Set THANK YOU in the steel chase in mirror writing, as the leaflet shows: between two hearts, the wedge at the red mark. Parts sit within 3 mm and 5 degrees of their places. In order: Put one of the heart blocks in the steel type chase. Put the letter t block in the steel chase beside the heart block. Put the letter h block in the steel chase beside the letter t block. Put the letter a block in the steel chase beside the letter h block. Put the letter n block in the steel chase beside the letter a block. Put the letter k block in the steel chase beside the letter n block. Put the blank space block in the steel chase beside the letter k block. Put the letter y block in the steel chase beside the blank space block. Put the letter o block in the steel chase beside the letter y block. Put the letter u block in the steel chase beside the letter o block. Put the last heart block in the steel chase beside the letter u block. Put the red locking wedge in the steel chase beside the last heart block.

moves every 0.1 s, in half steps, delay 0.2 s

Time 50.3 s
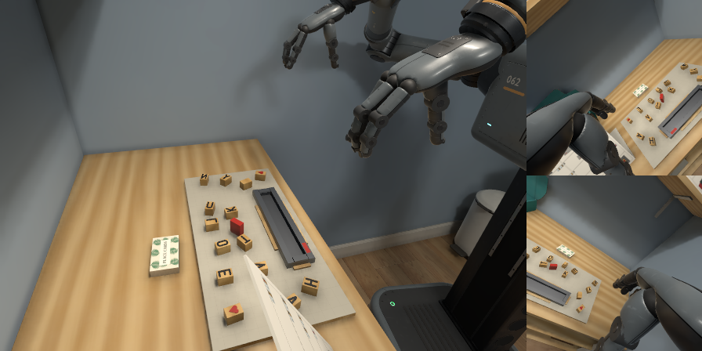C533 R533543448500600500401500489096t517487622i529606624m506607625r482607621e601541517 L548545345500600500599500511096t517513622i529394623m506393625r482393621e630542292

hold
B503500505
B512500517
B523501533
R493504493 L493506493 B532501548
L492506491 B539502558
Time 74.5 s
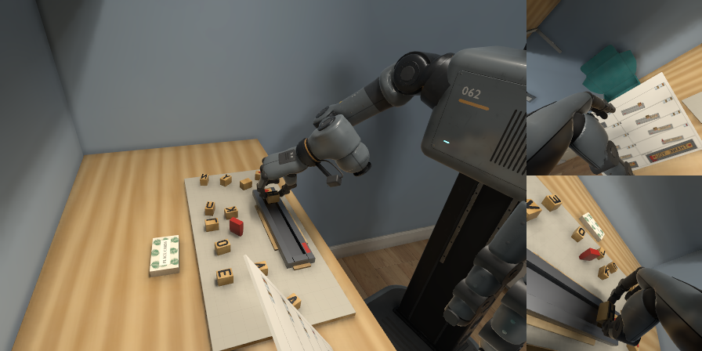C533 R511612406491594533400492497014t516525623i525566624m506545564r486543556e559594476 L548545285500600500586500550096t517513622i529394623m506393625r482393621e644542269

R499518507
R498514506
R498510506499500501500
R499506504t502508498i499493498
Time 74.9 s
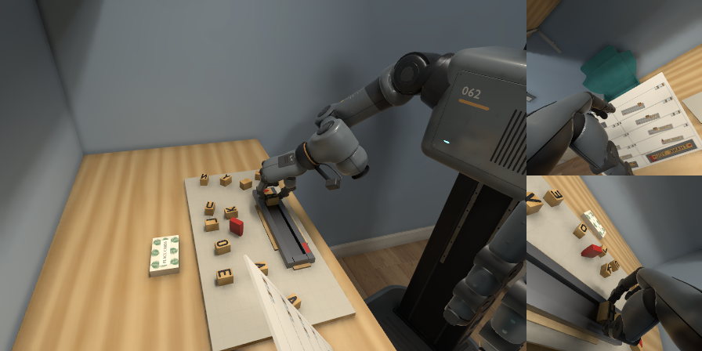C533 R511616407490594532401491496014t516525623i525566624m506545564r486543556e561594478 L548544285500600500586500550096t517513622i529394623m506393625r482393621e644542269

R500504503t501503500i500498500
Rt500499500i500501500
R500502500t500498500i500501500
Rt500498500i500502500
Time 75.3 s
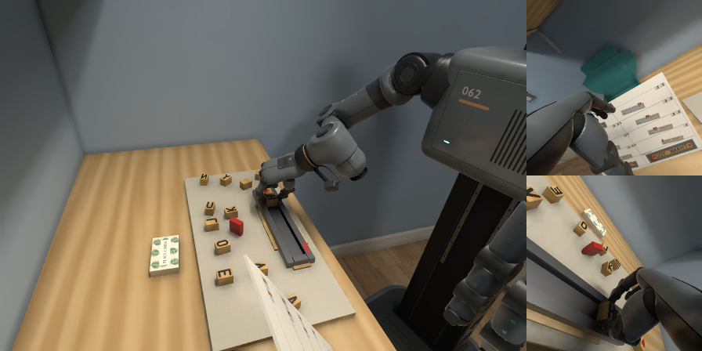C533 R511617408489594532401490496015t516525623i525567625m506545564r486543556e562593480 L548545285500600500586500550096t517513622i529394623m506393625r482393621e644542269

Rt500498500i500502500
Rt500497500i500503500
Rt500496500
R501498499
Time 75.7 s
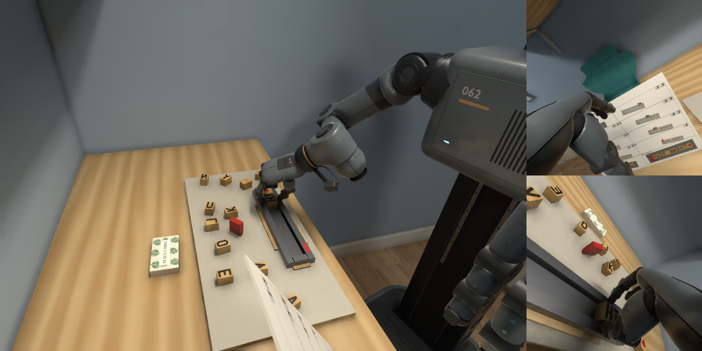C533 R511617408489594532401490496018t516523623i526569625m506545564r486543556e562593480 L548545285500600500586500550096t517513622i529394623m506393625r482393621e644542269

R501488487499498499500
R502478470496496499500m500499503r500499503
R505476446491492498500t500501500i500501500m500499507r500499505
R507480426490488496500t501501500m500499507r500499505
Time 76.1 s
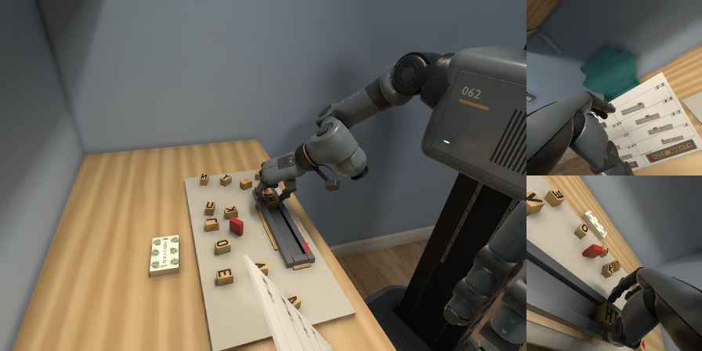C533 R511616406490595531401491495022t516519623i526571625m506545564r486543556e561594479 L548544285500600500586500550096t517513622i529394623m506393625r482393621e644542269

R510488410488486495500i500501500m500500506r500499506e468514437
R511496400487484494500m500500505r500499505
R509500399487484494500r500499504
R511500397487484494500
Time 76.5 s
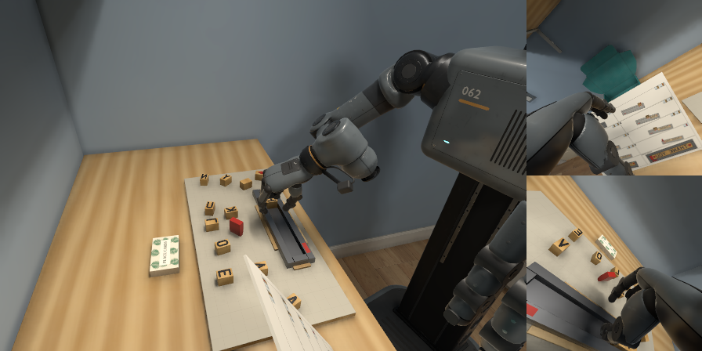C533 R513612388490597522401493486021t517520623i526572625m506543572r487541564e555597467 L548545285500600500586500550096t517513622i529394623m506393625r482393621e644542269

R509498399487484494500
R508498397487484494500e482502433
R509500396487484494500e484498433
R509500399485484492500e490496435
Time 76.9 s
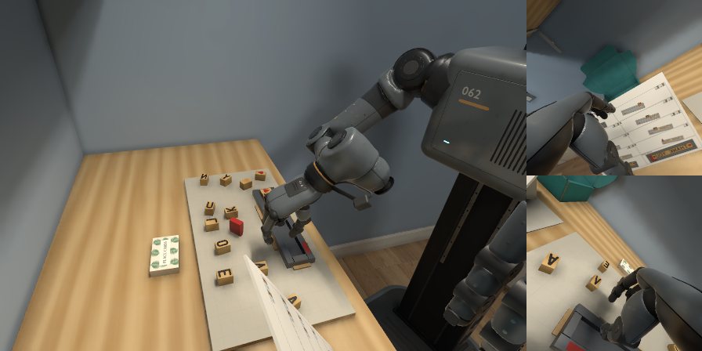C533 R515612365493599512403496475021t517520623i526572625m506543575r487540566e551600451 L548545285500600500586500550096t517513622i529394623m506393625r482393621e644542269

R508502406488486492500
R506504417490488494500
R506508439491490495500
R505512461493494496500
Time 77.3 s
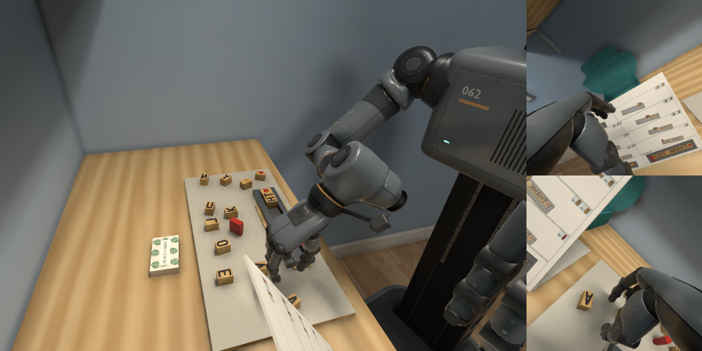C533 R517612343498600504407499464021t517520623i526572625m506543575r487540566e548599436 L548545285500600500586500550096t517513622i529394623m506393625r482393621e644542269

R502508483
hold
R499500501
hold
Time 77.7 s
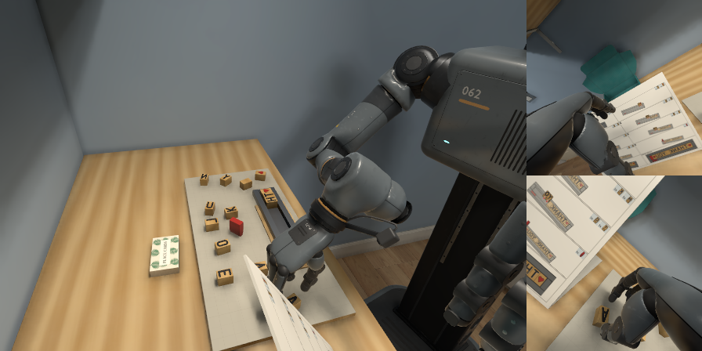C533 R518614335500600500408500461021t517520623i526572625m506543575r487540566e548598430 L548545285500600500586500550096t517513622i529394623m506393625r482393621e644542269

hold
hold
hold
R499500501
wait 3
R500508500500498500500
R500518500
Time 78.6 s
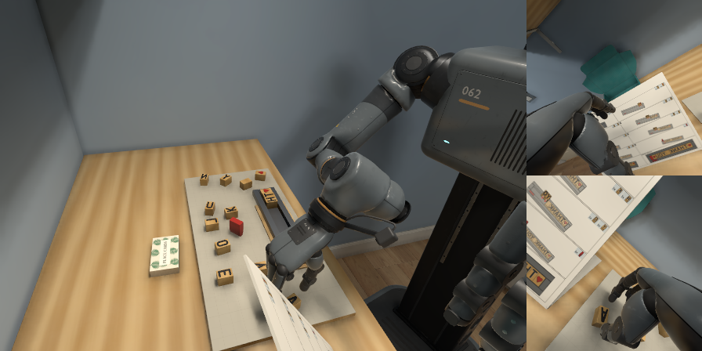C533 R517614335500600500408500461021t517520623i526572625m506543575r487540566e548599430 L548545285500600500586500550096t517513622i529394623m506393625r482393621e644542269

R500522500
R500520500t500502500i500498500
R500514500t500504500i500495500
R500510500t500504500
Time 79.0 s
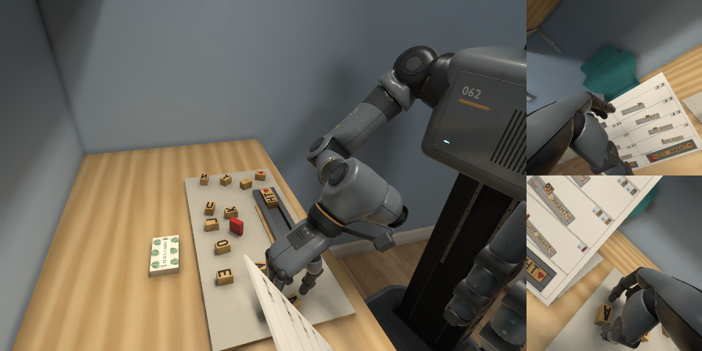C533 R517617335500600500408500460021t517520623i526572625m506543575r487540566e549599431 L548545285500600500586500550096t517513622i529394623m506393625r482393621e644542269

Rt500504500i500495500
R500498503500498500500t500503500i500495500
R501488508500490500500t500501500i500498500
R500476518500478500500t501505499i500495498m500500499r500500499
